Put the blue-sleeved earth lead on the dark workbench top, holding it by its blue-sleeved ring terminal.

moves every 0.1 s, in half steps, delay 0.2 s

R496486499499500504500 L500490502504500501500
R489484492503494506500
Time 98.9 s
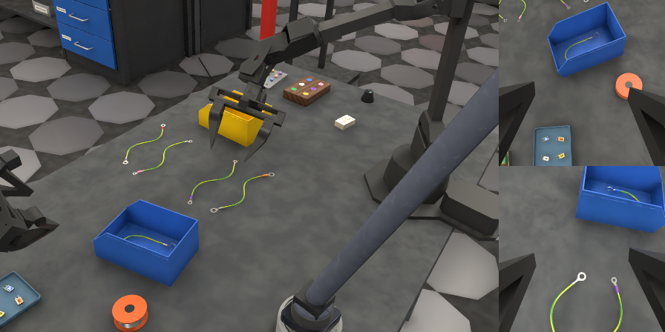C537 R496630433472576441405483525066 L436608364531579552565522428066

R476478483509482511496
R457476464516464518500
R441476447521450523487
R427478433526438528500
R416480422532432531483
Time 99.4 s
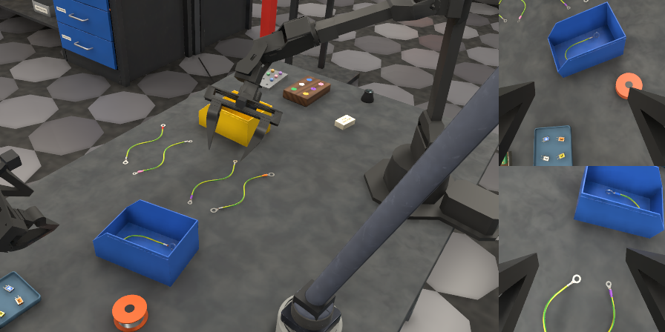C537 R493629432473577442404480517062 L436608364531579552565522427066

R409486414534430533500
R408492410536430533482
R409502413538430534500
R415510417538432532491
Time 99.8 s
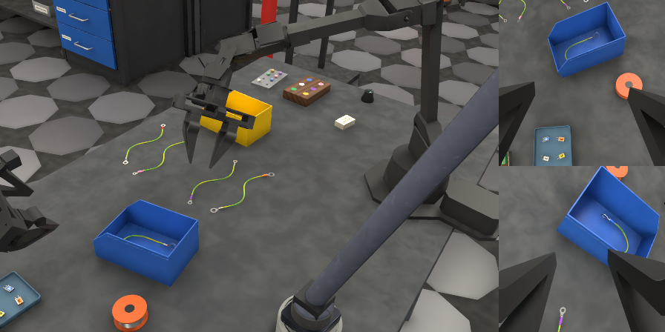C537 R481629421482583447408466478036 L436608364531579552565522427066

R423518427536438529500
R434522438535446525500
R446524452531454523500
R459524462528462518500
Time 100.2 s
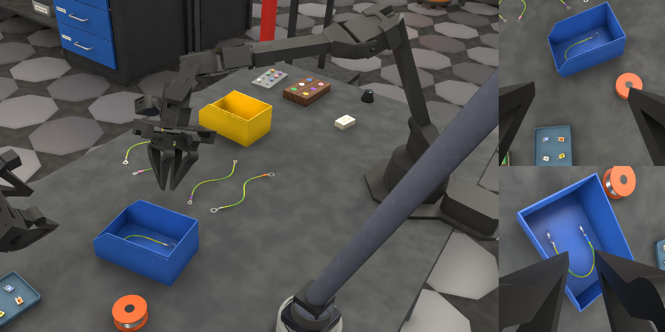C537 R468632407487590459431462439018 L436608364531579552565522427066

R472520472522470513500
R479516479515480508500
R486508486
hold
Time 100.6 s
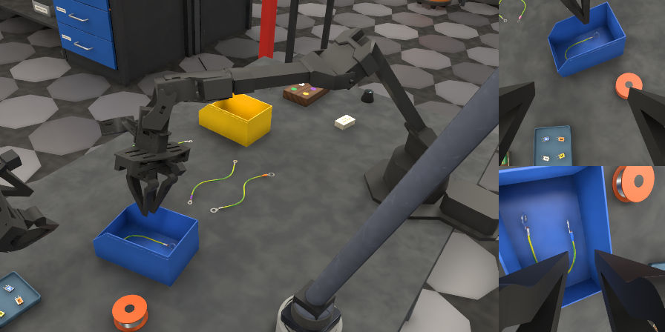C537 R462639401487595470449468420018 L436608364531579552565522427066

hold
hold
R492482499
R487494506499500504500
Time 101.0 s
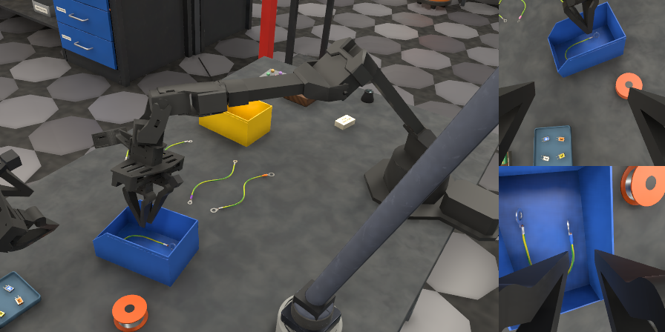C537 R460643399488596474454472416018 L436608364531579552565522427066

R480510513501502504500
R476526515501504504500
R474536511501506504500
R478542501502504502500
R485544492
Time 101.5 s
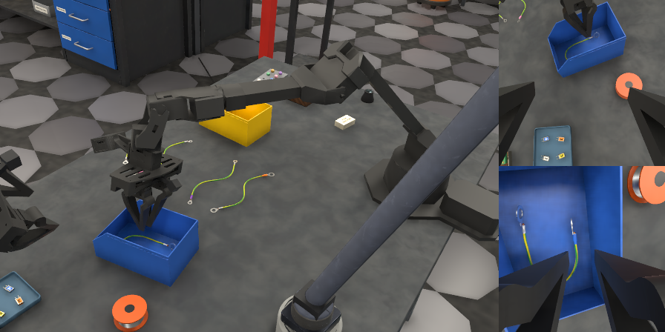C537 R459646400489596476453473416018 L436608364531579552565522427066

R488534486
R488522482
R490514482
R490508484
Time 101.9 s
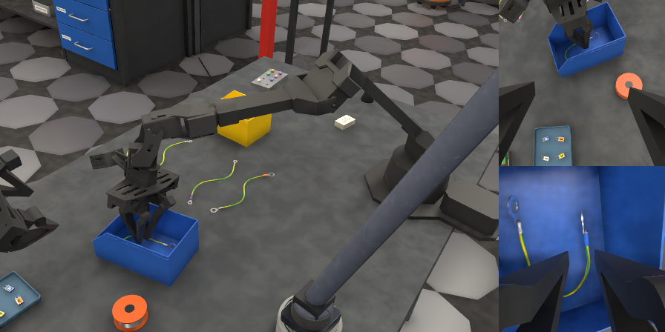C537 R457656401490597477451475416018 L436608364531579552565522427066

R490498488497498506500
hold
hold
R491480495
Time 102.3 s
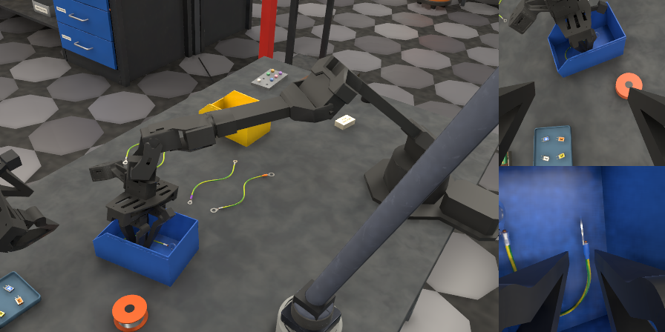C537 R457661399490597477452476416018 L436608364531579552565522427066

hold
R493486491
R494492487
R494496483
R497498481
R496494483
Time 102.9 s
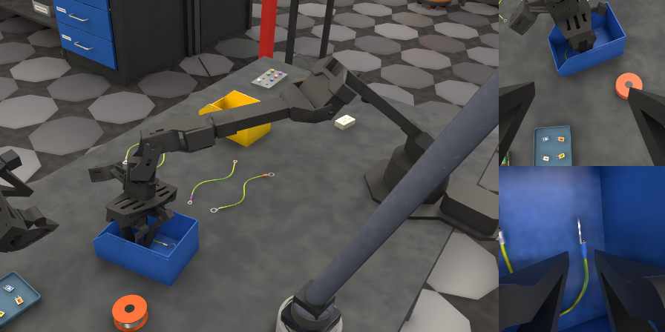C537 R457661399489597477452474416018 L436608364531579552565522427066

R493490489
hold
R491484495497502506482
hold
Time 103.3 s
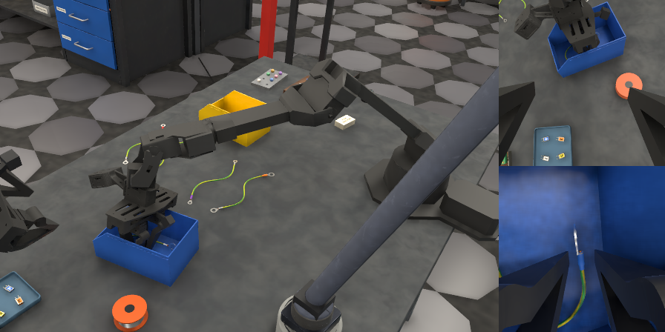C537 R457663397490597477452475416018 L436608364531579552565522427066

hold
R493480495499500504500
hold
hold
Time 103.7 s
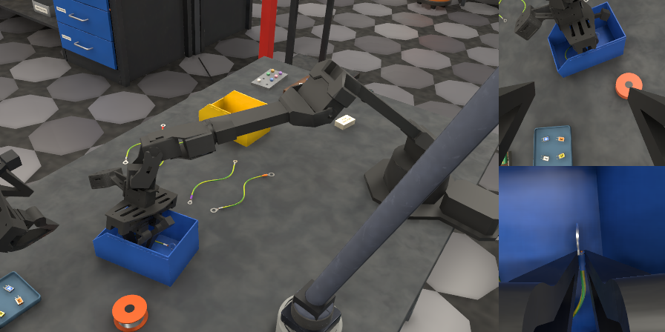C537 R457663397489597477452474416004 L436608364531579552565522427066

R493468495497500506500
R492444497497500508500
R492422501
R493402509
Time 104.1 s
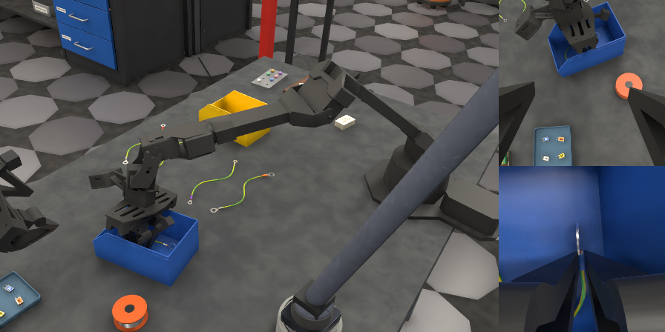C537 R457663397490597477452475416003 L436608364531579552565522427066

R492378517494502513500
R495362522494506517500
R501356524491510523500
R509356519488516531500
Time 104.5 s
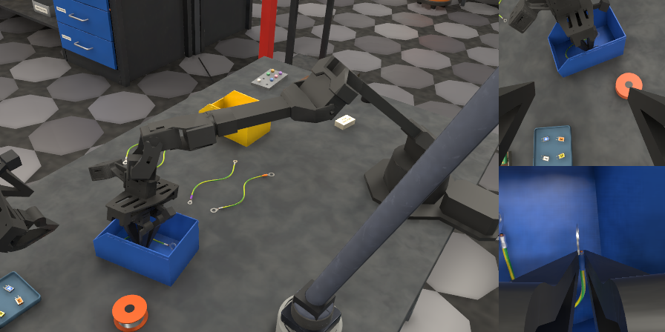C537 R458657398490597477452475416003 L436608364531579552565522427066

R510352512483520538500
R512348504480522544500
R512348500479522546500
R513352496479522546500
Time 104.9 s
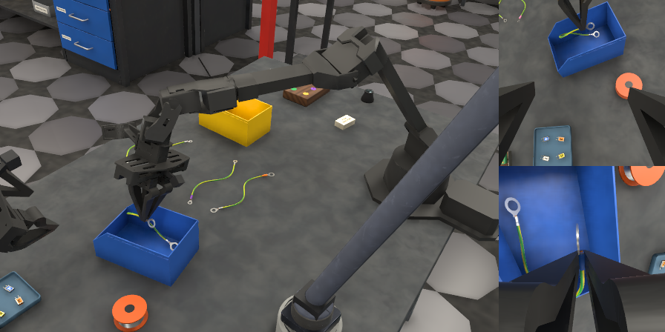C537 R459643402479594474449467421003 L436608364531579552565522427066

R513354492481522546500
R516356490481522546500
R515360492482522544500
R515370492482520542500
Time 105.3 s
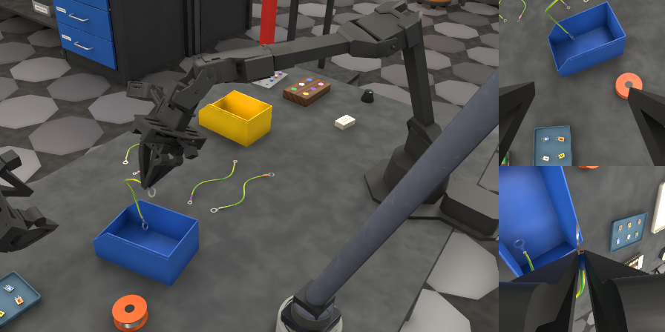C537 R461623402454584470448447433003 L436608364531579552565522427066

R513384496485516536500
R510400497490512531500
R508416499492508525500
hold
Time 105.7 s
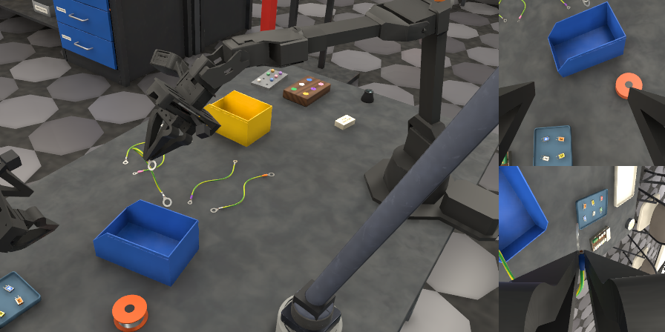C537 R463609400437571470451433444003 L436608364531579552565522427066

hold
hold
hold
hold
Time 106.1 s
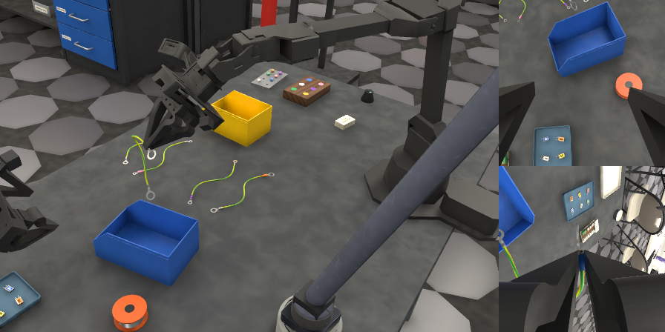C537 R463605400432567471454429447003 L436608364531579552565522427066

hold
hold
hold
hold
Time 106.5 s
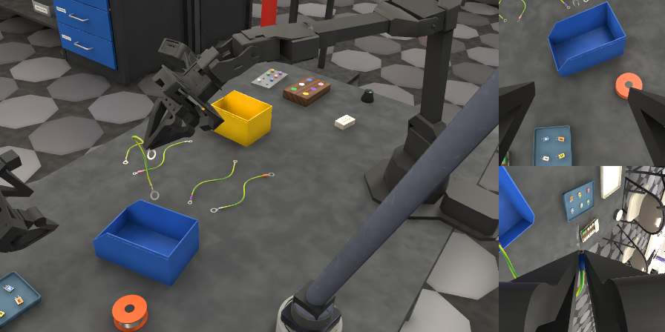C537 R463605400432567471454429447003 L436608364531579552565522427066

hold
hold
hold
R523460505493502507500
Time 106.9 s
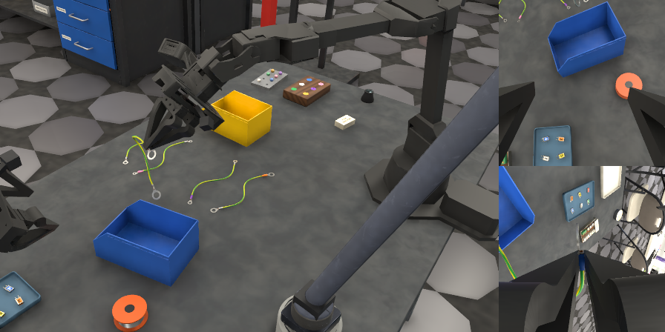C537 R463605400432567471454429447003 L436608364531579552565522428066

R545460508489504505500
R573458514484508502500
R595458517480510499500
R614466520478512497500
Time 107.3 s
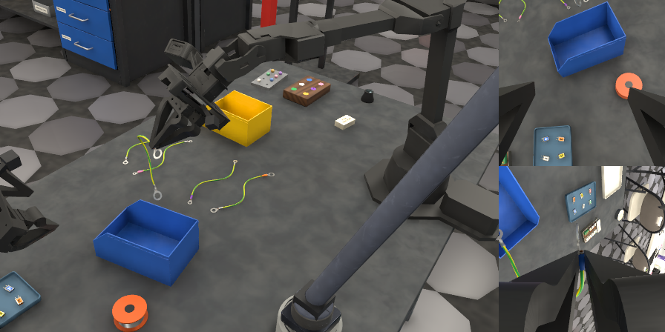C537 R467605402432567470452429449003 L436608364531579552565522428066

R626478524476514497500
R630498522475516494500
R626518522473518492500
R615544518475518488500
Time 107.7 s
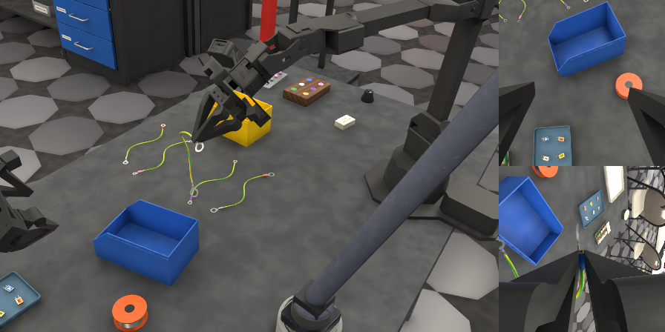C537 R484604405433567468444426461003 L436608364531579552565522428066

R597568514478520485500
R574594508480520483500
R554614506482518483500
R534622503488514486500
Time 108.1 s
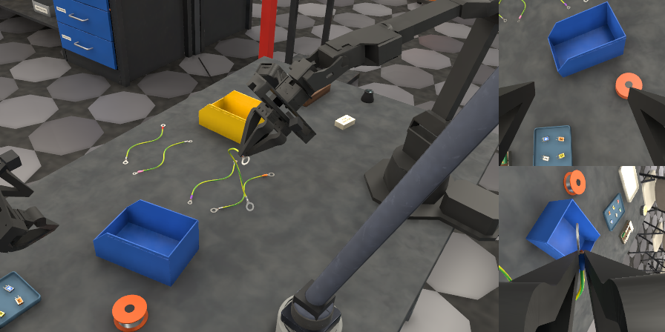C537 R501614408436569467433429479003 L436608364531579552565522428066

R518626501493510489500
R506624497497506492500
R497616495501504494500
R491604495503502496500
